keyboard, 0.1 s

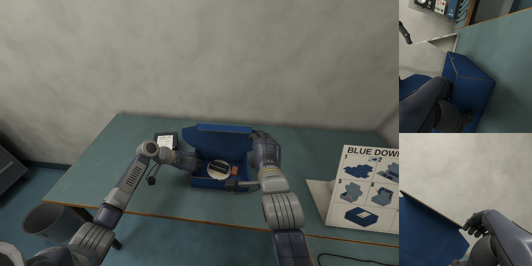R 175 405 377, 3 69 72, 13 -72 69, 58, tips 15 10 124, 21 84 125, 4 83 125, -12 84 121, -27 86 109. L -26 606 452, 29 83 48, -93 13 35, 4, tips 15 -37 123, 18 -57 125, 4 -55 125, -12 -54 122, -28 -55 109. Base. Camera 646, 0 66 75, 100 0 0

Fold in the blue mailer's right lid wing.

R> d12 f7 s1 k1 e2 j5 z7 L> f1 x4 thumb -1 1 1
